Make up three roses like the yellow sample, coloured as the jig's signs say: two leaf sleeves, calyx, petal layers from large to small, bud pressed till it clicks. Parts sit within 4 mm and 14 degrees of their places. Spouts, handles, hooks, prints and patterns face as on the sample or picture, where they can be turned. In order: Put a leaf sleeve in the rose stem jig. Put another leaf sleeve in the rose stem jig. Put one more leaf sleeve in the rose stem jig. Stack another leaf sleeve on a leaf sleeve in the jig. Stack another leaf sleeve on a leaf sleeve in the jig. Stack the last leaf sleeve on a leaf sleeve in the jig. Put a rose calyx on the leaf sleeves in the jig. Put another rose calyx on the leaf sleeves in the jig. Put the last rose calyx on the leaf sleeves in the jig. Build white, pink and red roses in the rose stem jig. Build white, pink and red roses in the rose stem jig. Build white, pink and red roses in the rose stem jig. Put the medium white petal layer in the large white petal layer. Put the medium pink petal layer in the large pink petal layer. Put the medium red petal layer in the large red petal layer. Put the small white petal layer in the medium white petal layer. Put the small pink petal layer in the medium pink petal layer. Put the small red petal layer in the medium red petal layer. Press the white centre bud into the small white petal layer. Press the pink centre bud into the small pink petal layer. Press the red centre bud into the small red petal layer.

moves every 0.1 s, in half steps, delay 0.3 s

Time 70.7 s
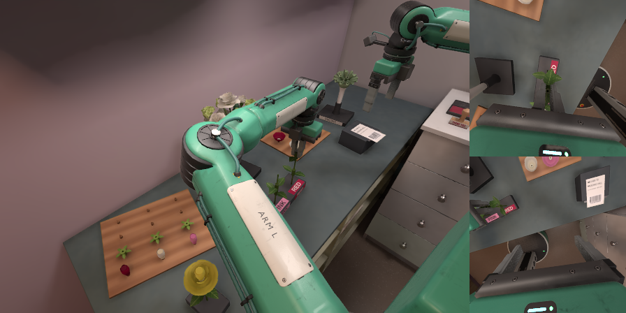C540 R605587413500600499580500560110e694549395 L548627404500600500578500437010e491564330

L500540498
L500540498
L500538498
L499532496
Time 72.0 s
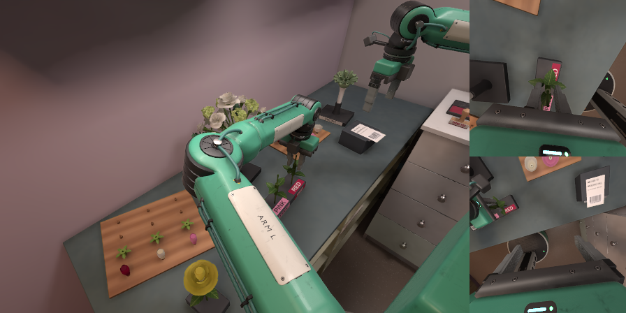C540 R605587413500600499580500560110e694549395 L548640404500600500578500437027e490571331

L498416488e503456491
L488424461500496500500e478456475
L473440431500494500500
L456460412500488500500
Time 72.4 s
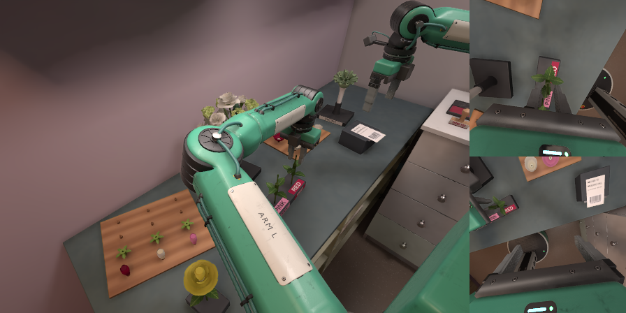C540 R605587413500600499580500560110e694549395 L548628403500600500578500437027e490563330

L445474408500484500525
L436488413498482500500e426484431
L426496419498482500500e430488428
L417502426498482500500e429498424
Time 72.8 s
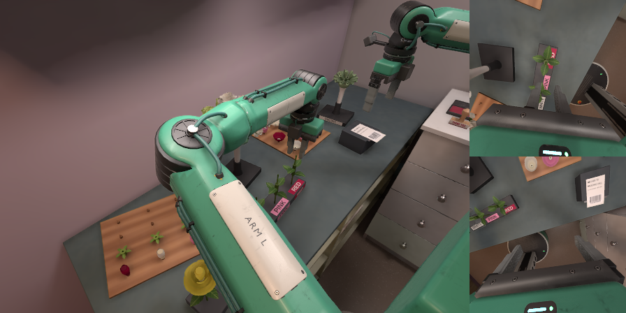C540 R605587413500600499580500560110e694549395 L541617389500600501582500443029e477556318

L412506433500482500500e433506422
L407510440500482500500e439510421
L402512447498482500500e445514424
L402514455498482500500e449516423
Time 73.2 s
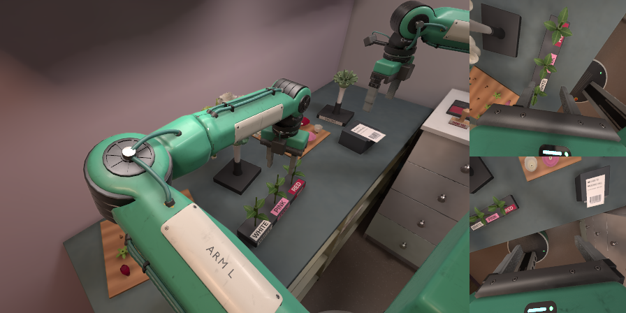C540 R605587413500600499580500560110e694549395 L525616373500600500589500454052e462554301

L400518459500482500500e456520426
L399520463500482500500e462520429
L398518468500482500500e467520430
L396520472500482500500e472522436
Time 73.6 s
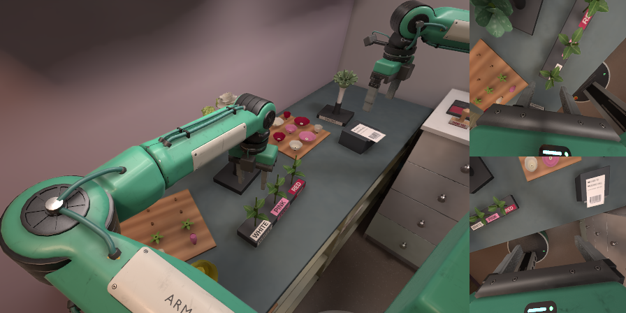C540 R605587413500600499580500560110e694549395 L505619362500600500594500466052e451557283

L397522476500482500500
L397526478498482502500
L398526480498482502500
L398526482500482500500e487520459
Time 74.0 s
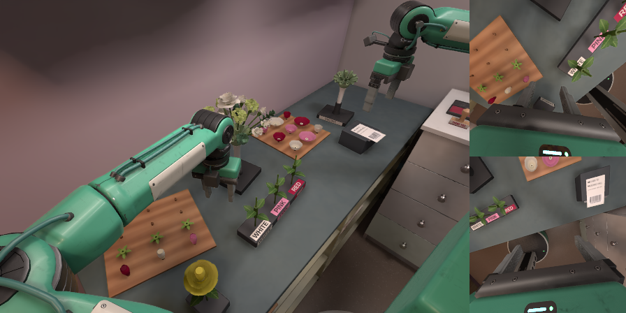C540 R605587413500600499580500560110e694549395 L483624355501600500598499479052e444562269

L398528480500482500500e490518463
L398530480500482502500e491520469
L400532481500482502500e492524477
L400536481500482502500e495520479
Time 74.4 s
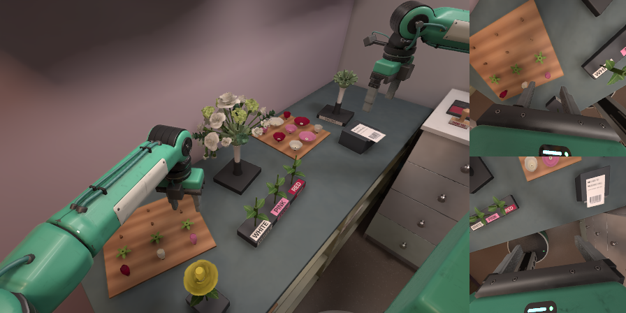C540 R605587413500600499580500560110e694549395 L460630351501600500600499492052e441567259

L401540477500482500500
L405542477502482500500
L410546472500482502500
L423550472500486502500
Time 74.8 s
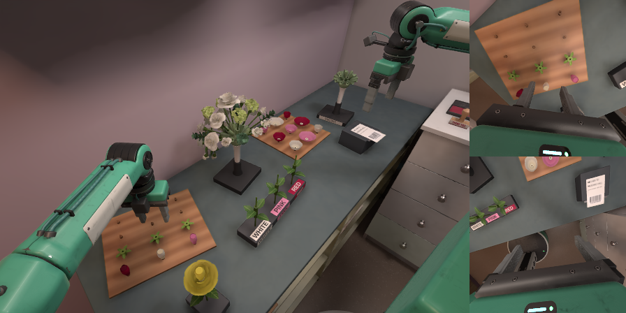C540 R605587413500600499580500560110e694549395 L439638347500600499600500506052e440571254

L439550473500492502500e497518496
L463544482500496500500
L484532490
L495516495
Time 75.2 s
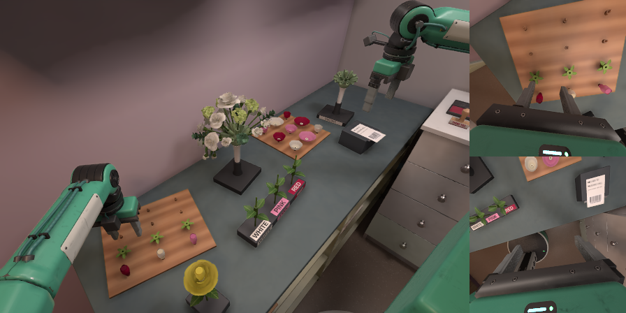C540 R604587413500600500580500560110e694549395 L420648341500600500599500517052e439577251

hold
hold
hold
L502498500
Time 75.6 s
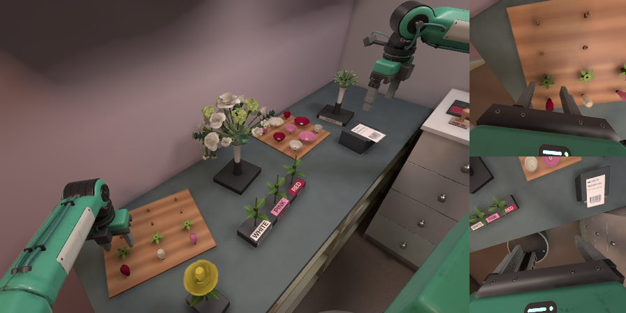C540 R604587413500600499580500560110e694549395 L417654339501600499598500518052e439579251

hold
L504498501
hold
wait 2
L500512498
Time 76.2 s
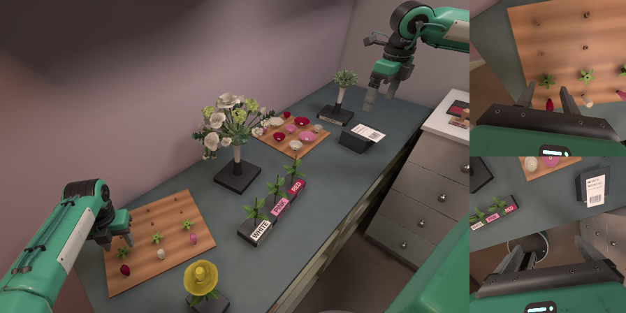C540 R604587413500600500580500560110e694549395 L417654339500600500598500518052e439579251

L498524500502500502500
L498530500
L500528498
L502526498
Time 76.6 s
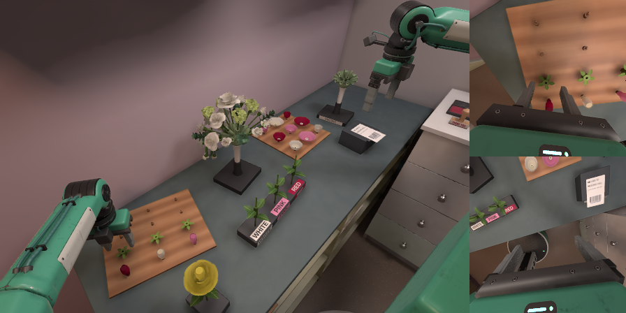C540 R605587413500600500580500560110e694549395 L417656339500600500598500518052e439580252

L502520498
L502512500
hold
hold
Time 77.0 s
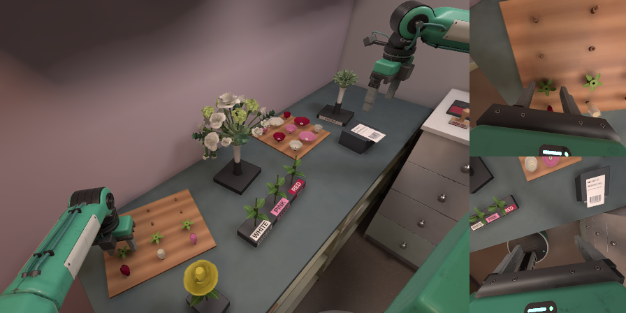C540 R604587413500600500580500560110e694549395 L417662339500600500598500518052e439582252

L500498498500500500484
hold
hold
hold
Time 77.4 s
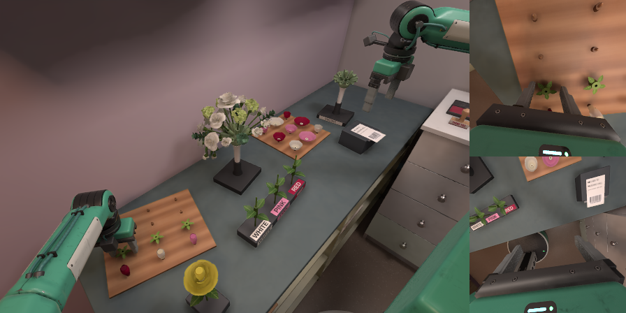C540 R604587413500600500580500560110e694549395 L417664339500600500598500518052e439583252

L502494498
L502480498
L504462499
L521446503e502472498
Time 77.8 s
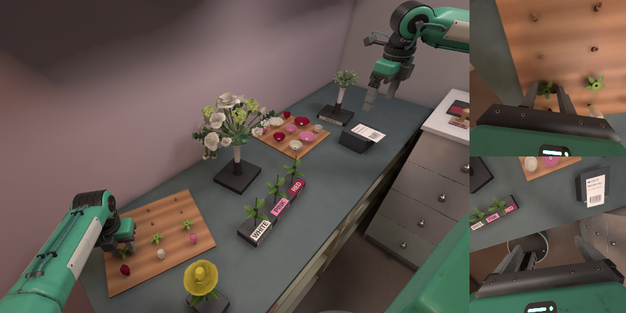C540 R604587413500600500580500560110e694549395 L417663339500600500598500518040e439583252

L544438507500498500500
L565436512500492500500
L579442514498490500500
L588446516500488500500
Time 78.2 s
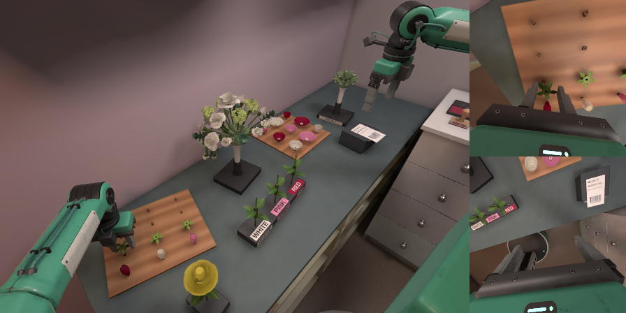C540 R604587413500600500580500560110e694549395 L421653340500600501598500519040e439578251

L592450518500488500500e505472517
L594454518500488498500
L594456518500488498500
L596458517500488498500
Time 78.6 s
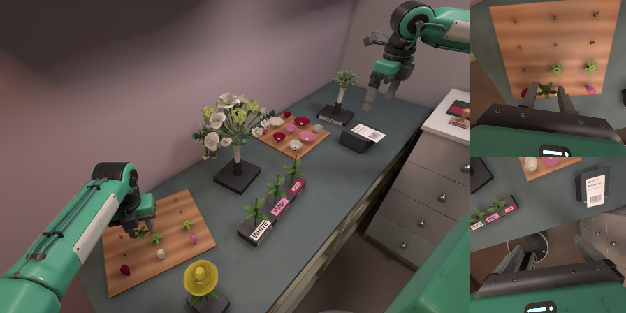C540 R604587413500600499580500560110e694549395 L439642344499600501596501527040e440572252

L596458517500488500500e510472539
L596460517500490500500e513468544
L596462517500488498500
L598466517500488498500
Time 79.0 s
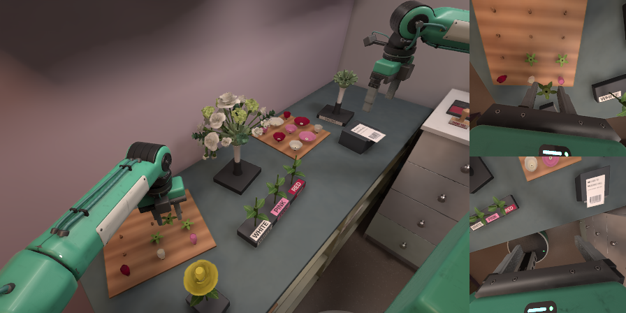C540 R604587413500600499580500560110e694549395 L459633349499600500593501536040e441567258

L598468517500488498500
L598470519500488500500e521472555
L598472519500488500500e526470561
L600476519500488500500e530472564
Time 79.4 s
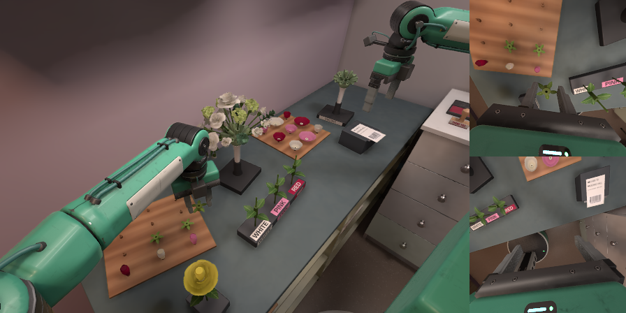C540 R605587413500600499580500560110e694549395 L480626353499600500590501544040e444561268

L600482517500490498500e532478564
L592492516500492498500
L577502512502492498500
L550514506
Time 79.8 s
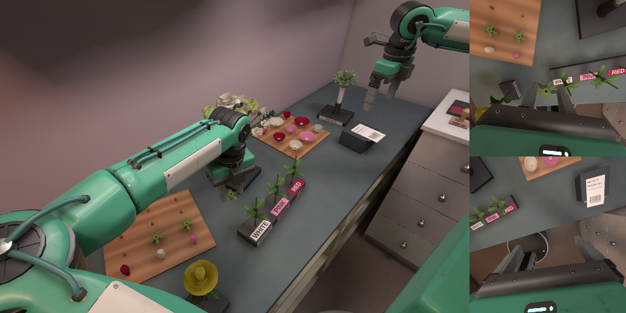C540 R605587413500600499580500560110e694549395 L501621358499600500586501552040e451555281

L525518502
L510514498500500500500
hold
hold
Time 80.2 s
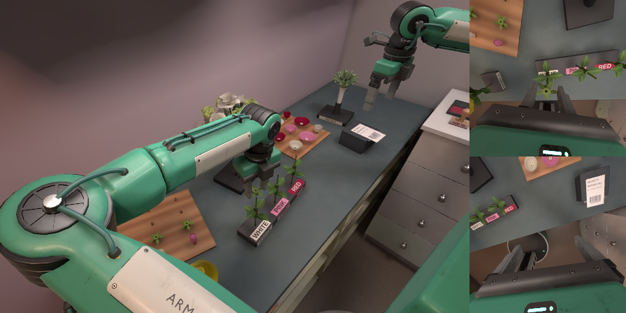C540 R605587413500600499580500560110e694549395 L513623360500600500584500555040e455555289

hold
hold
L498498498
L495498497
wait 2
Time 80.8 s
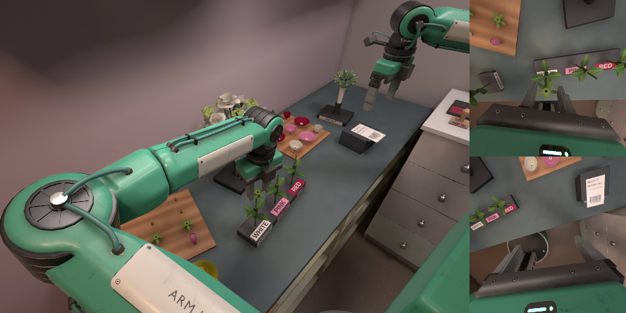C540 R605587413500600499580500560110e694549395 L513624360499600500584501555040e455555290

hold
L500502498
L500506498
L500508498500500498500
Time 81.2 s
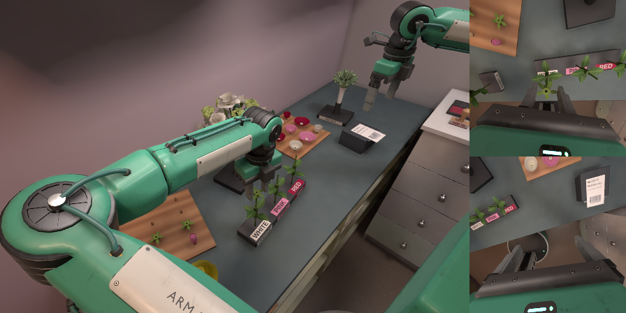C540 R605587413500600499580500560110e694549395 L513624360499600500584501555040e454555290

L500508498
L500510498
L500510498
L499510496
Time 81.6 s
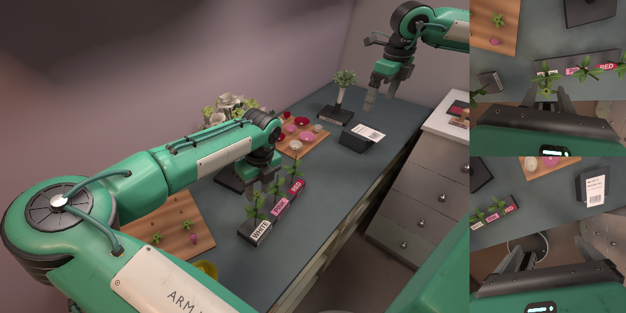C540 R605587413500600499580500560110e694549395 L513626360500600500584500555040e454556290

L499510496
L499508496
hold
L500500498
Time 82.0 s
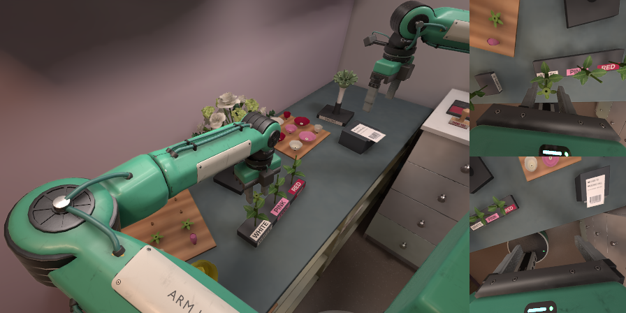C540 R605587413500600499580500560110e694549395 L513628360500600500584500555040e454558290

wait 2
L500512498
L500528498e501508506
L499532496
L499526496
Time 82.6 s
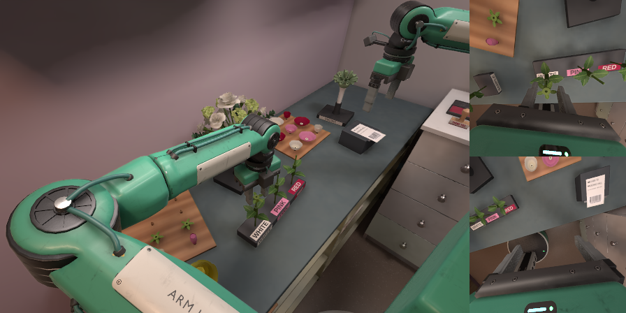C540 R605587413500600499580500560110e694549395 L513629360500600500584500555040e454559291

L500516498
L500506498500500500513
hold
hold
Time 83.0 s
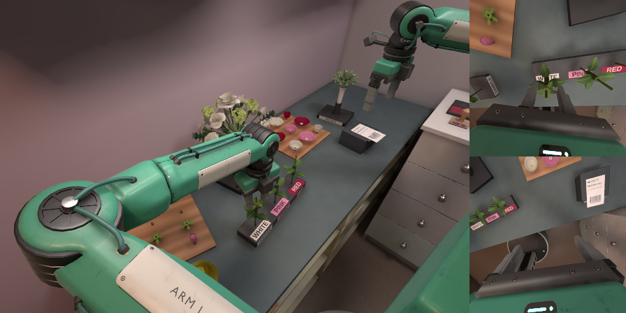C540 R605587413500600499580500560110e694549395 L513636360500600500584500555040e454561292

hold
L500496498
L499474496
L497448496
L489428496
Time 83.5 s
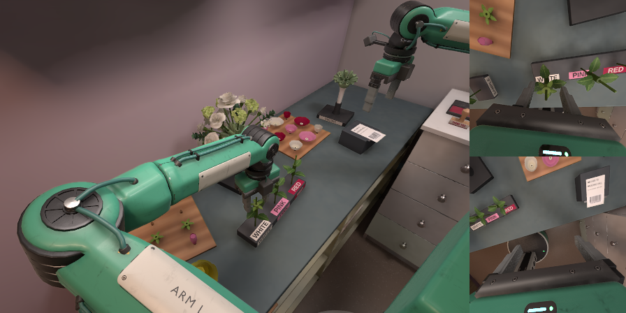C540 R605587413500600499580500560110e694549395 L513636360500600500584500555053e454561292

L475424494500502500500
L442448491500508500500e483484458
L409482488500514500500e471504442
L395510486500516500500e469522442
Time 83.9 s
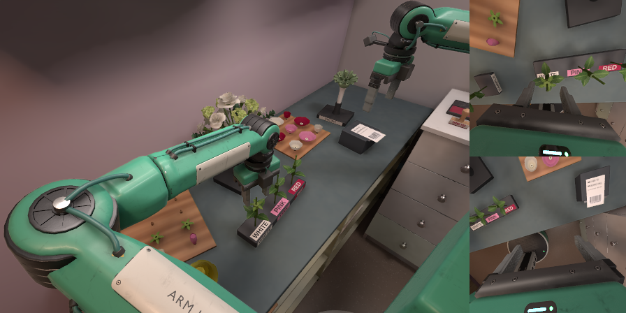C540 R605587413500600499580500560110e694549395 L511625360500600500584500555053e453555288

L395526486500516500500e469532446
L397534486502514502500e474534451
L399538486502514502500e477536455
L401542487500516502500e482532462
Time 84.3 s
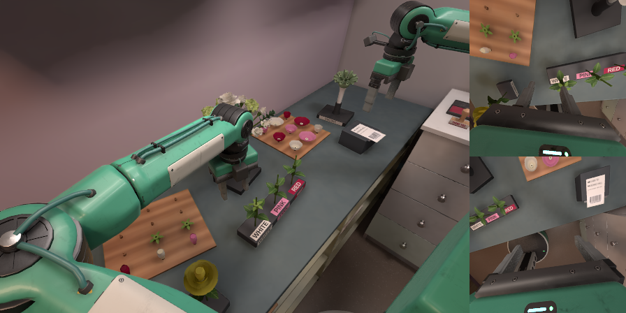C540 R604587413500600499580500560110e694549395 L493622358501600500589500546053e447559275

L403544487500516500500
L405548487500514502500
L407550486500514502500
L409554488500516502500
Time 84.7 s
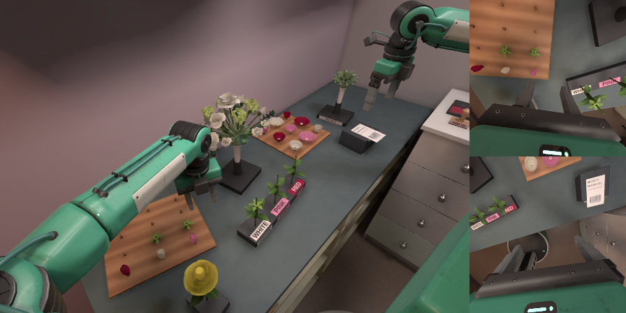C540 R605587413500600499580500560110e694549395 L471631355500600500593500536053e443566266

L411556488502516500500e493528483
L421558490502514500500
L434552492500510502500
L459544494500506502500
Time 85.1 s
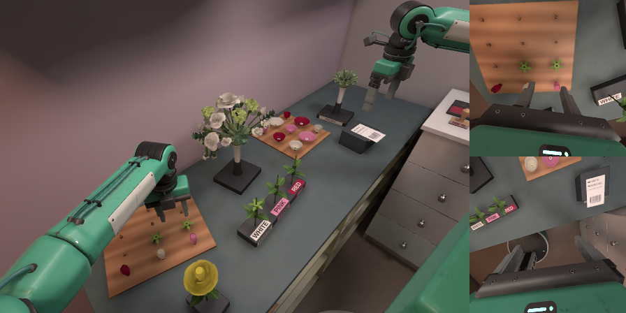C540 R605587413500600500580500560110e694549395 L451643352500600500597500525053e441573261

L479530497
L491514497
hold
hold
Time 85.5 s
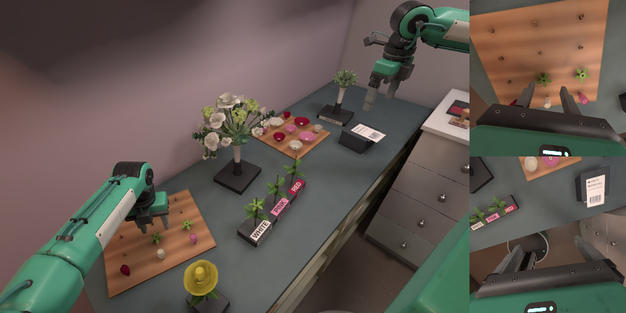C540 R604587413500600500580500560110e694549395 L439653351501600500598499518053e440578260

hold
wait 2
L504498499
hold
hold
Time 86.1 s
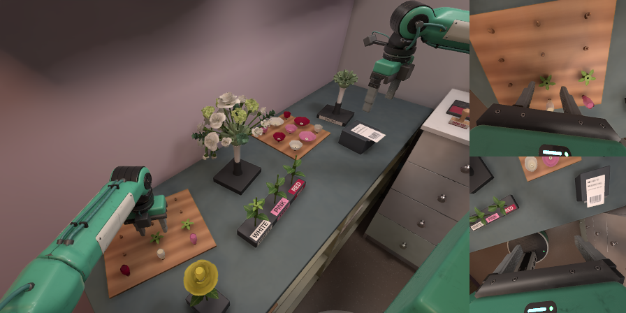C540 R605587413500600499580500560110e694549395 L438655351500600500598500518053e440578260

hold
L500518498
L498536498
L498542498
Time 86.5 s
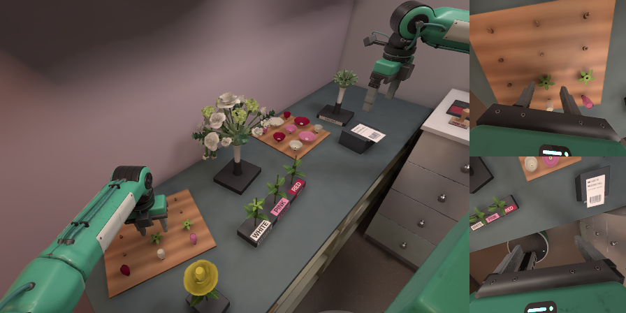C540 R605587413500600499580500560110e694549395 L438655351500600500598500518053e440578260

L500534498
L502520498
L502506498
hold
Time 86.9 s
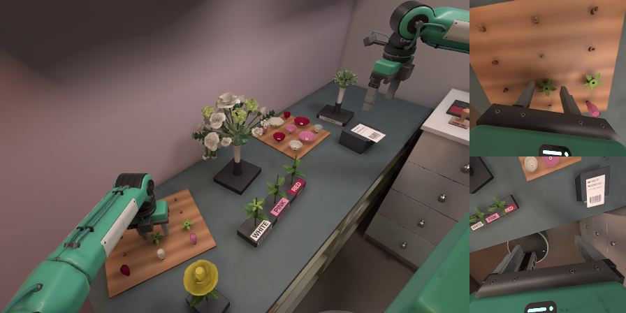C540 R604587413500600499580500560110e694549395 L438663351500600500598500518053e440582261

hold
L500498498500500500484
hold
hold
L502498500
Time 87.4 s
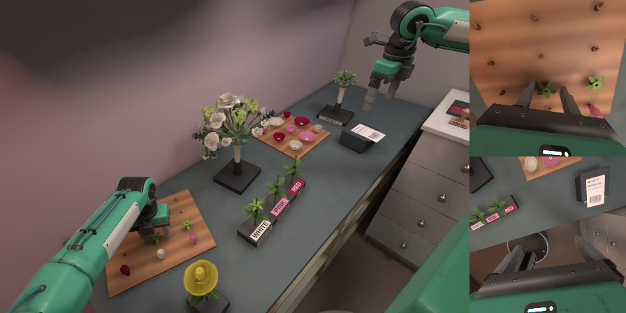C540 R605587413500600500580500560110e694549395 L438664351500600500598500518053e440582261

L502496500
L502478498500500500496e501488506
L502456498e501478504
L515434504e502470502
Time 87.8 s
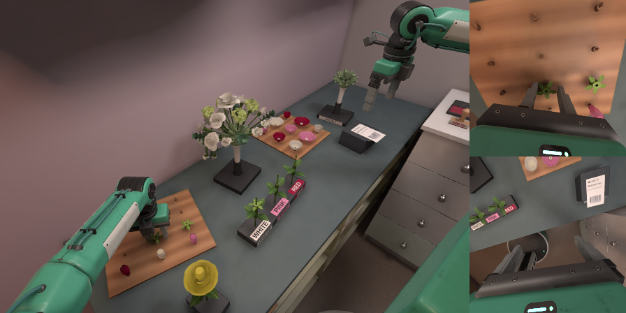C540 R605587413500600499580500560110e694549395 L438663351500600500598500518040e440582261

L532424507500496500500e503470508
L554420512498492500500e506466511
L573422513500490500500e507464517
L587430511500490500500e510464523
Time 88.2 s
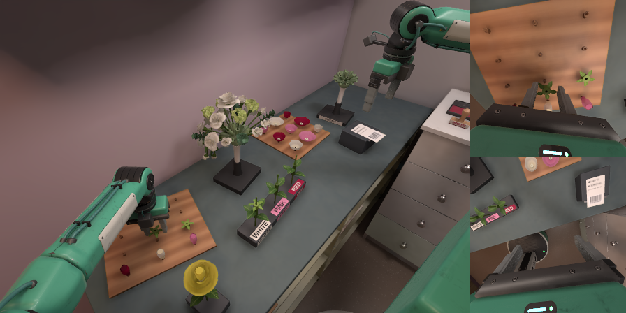C540 R605587413500600499580500560110e694549395 L441651352500600500598500519040e440576261

L593436510500488500500
L596444507500488500500
L598446507500488498500
L600452506498488498500e516468540
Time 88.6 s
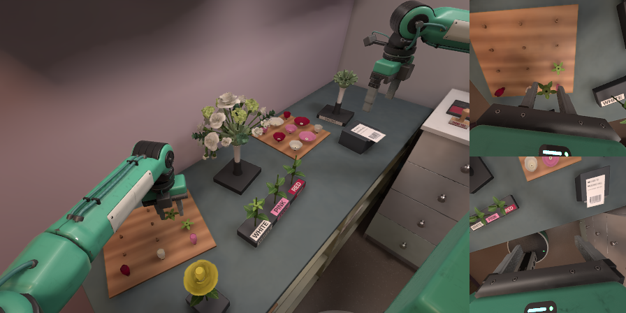C540 R605587413500600499580500560110e694549395 L458636355499600500596501527040e442568264

L601456510500488498500e522464547
L603460512500488500500
L603462514500488500500
L604466518500488498500
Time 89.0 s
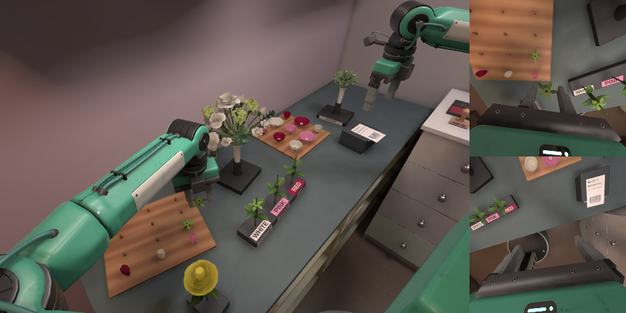C540 R605587413500600500580500560110e694549395 L480626357499600500593501536040e445561272

L603470524500490498500e539470567
L602474532500490500500
L602480541500488500500
L595490550502488498500
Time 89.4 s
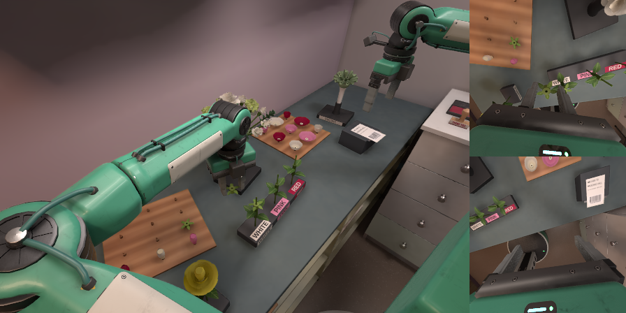C540 R605587413500600499580500560110e694549395 L502619362500600500590501544040e452555285

L588500557502488498500e560496582
L572516559502490500500e559504576
L555530556502492500500e551514565
L530534536
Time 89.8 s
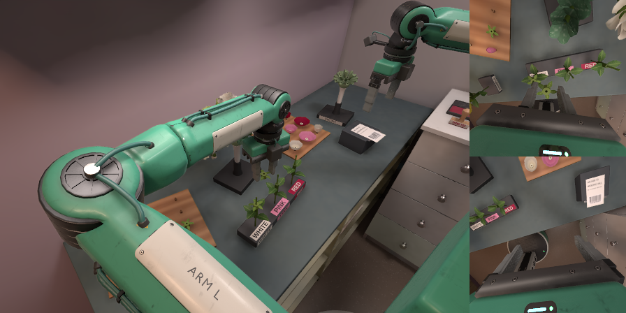C540 R605587413500600499580500560110e694549395 L523617373500600499586501552040e464551302

L511530517
L500518502
L500504498500500500500
hold
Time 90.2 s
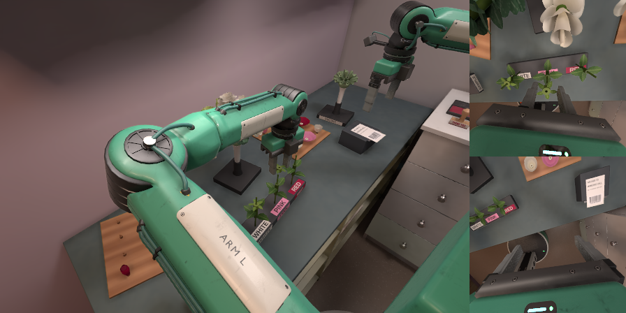C540 R605587413500600499580500560110e694549395 L530623382500600500584500555040e471554312

hold
hold
hold
L497498496
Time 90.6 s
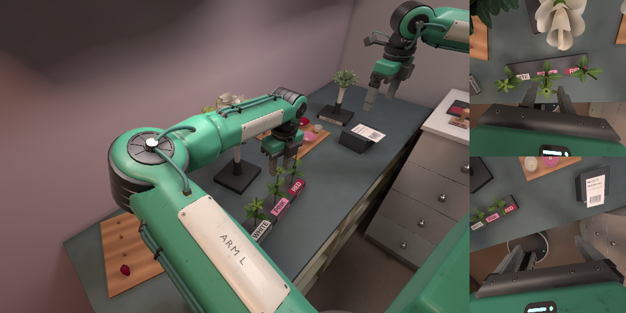C540 R605587413500600499580500560110e694549395 L531624383500600500584500555040e471555312

L497500494
hold
hold
hold
L500500498
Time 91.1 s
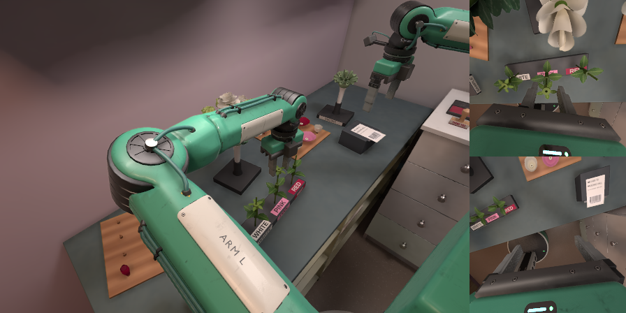C540 R605587413500600499580500560110e694549395 L530624382500600500584500555040e471555312

L500504498
L500508498
L500510498
L500510498
L499508496
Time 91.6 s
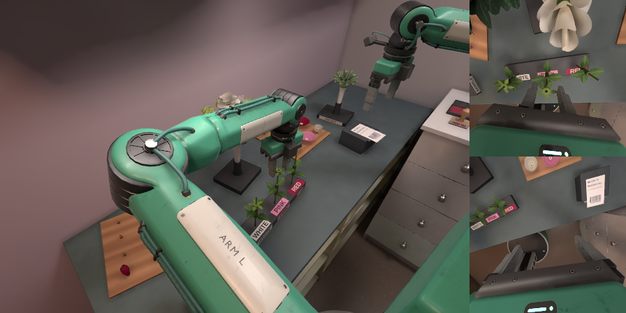C540 R605587413500600499580500560110e694549395 L530625382500600500584500555040e471556312

L499508496
L500508498
L500506498
hold
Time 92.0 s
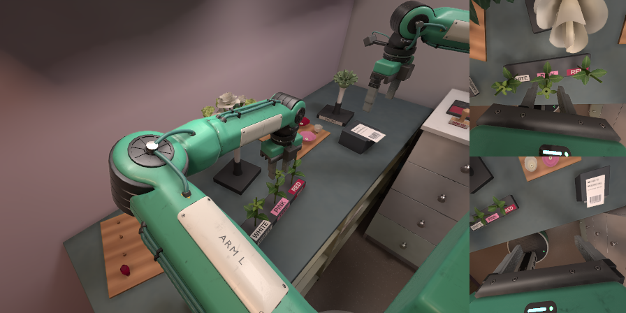C540 R605587413500600499580500560110e694549395 L530628382500600500584500555040e471557313

hold
hold
L499514496
L499528496
L500532498
